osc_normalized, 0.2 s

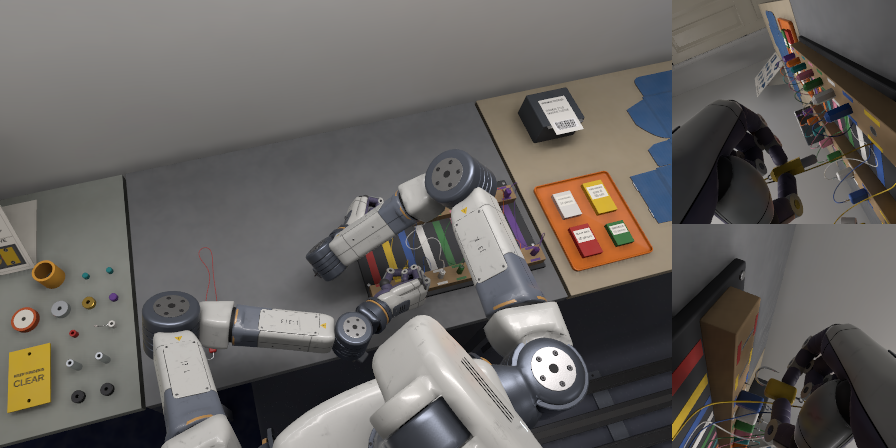R 530 -221 877, -6 -92 -39, 100 -7 1, 4, tips 18 33 106, 18 60 108, 6 45 66, -10 42 60, -21 41 54. L 378 -196 924, 85 -40 -34, 42 91 -2, 2, tips 18 -34 107, 18 -58 108, 6 -45 66, -10 -42 59, -22 -40 53. Base. Camera 44 86 1936, 43 -16 -89, -34 -94 0

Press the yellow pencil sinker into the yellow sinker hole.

[-0.005, 0.002, -0.013, 0.000, 0.000, 0.000, 0.96, 0.000, 0.000, 0.000, 0.000, 0.000, 0.000, 0.000, 0.000, 0.000, 0.000, 0.000, 0.000, 0.000, 0.000, 0.000, 0.006, -0.005, -0.081, 0.000, -0.001, -0.013, 1.00, 0.000, 0.000, 0.000, 0.000, 0.000, 0.000, 0.000, 0.000, 0.000, 0.000, 0.000, 0.000, 0.000, 0.000, 0.000, 0.000, 0.000, 0.000]
